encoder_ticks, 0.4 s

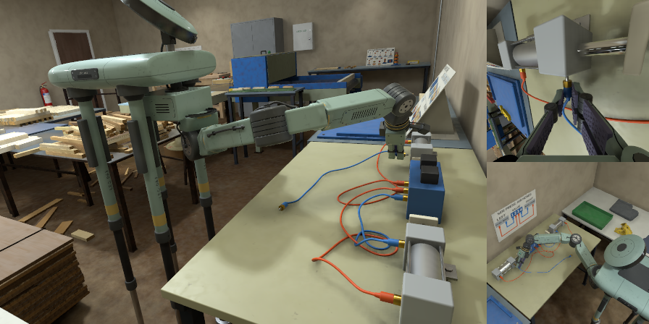R joints 29 106 -92 76 -49 65 45, 824 245 902, 3 60 -80, -5 -80 -60, 12. Torso joints 562. Base. Camera 838 -840 1255, -45 83 -33, 89 45 -9
2383,3251,1003,2914,1491,2786,2558,12,562,0,0,2048

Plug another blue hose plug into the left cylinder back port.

2366,3244,1001,2877,1491,2800,2542,0,562,0,0,2048
